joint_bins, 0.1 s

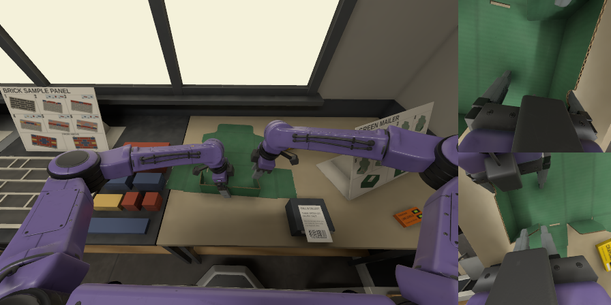R joints 108 38 64 107 -56 -73 -4, 479 -91 896, 3 19 -98, 100 -6 2, 27. L joints 84 30 79 98 -69 -75 -5, 466 17 818, -2 -26 -97, -100 5 1, 94. Torso joints 714. Base. Head 2 50. Camera 123 3 1427, 65 2 -76, 3 -100 0

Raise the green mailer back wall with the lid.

126 121 128 113 132 123 122 159 128 128 128 128 128 128 128 254 128 128 128 128 128 128
